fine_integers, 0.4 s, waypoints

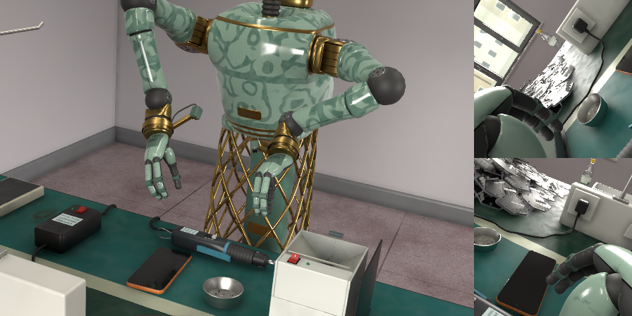R 422 -41 116, 3 47 -88, 100 0 4, 50, tips 12 8 105, 17 71 106, 3 71 105. L 405 156 116, 34 14 -93, -94 0 -34, 34, tips 12 -16 104, 18 -63 106, 3 -63 106. Camera 1486 514 628, -87 -34 -34, -39 91 9
42233,-4117,11577,-19520,-19755,-5196,5042,1240,765,10465,1738,7065,10564,311,7070,10544,40534,15641,11550,-19976,19451,-2113,3450,1213,-1586,10435,1795,-6254,10551,340,-6338,10568

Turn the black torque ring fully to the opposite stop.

done
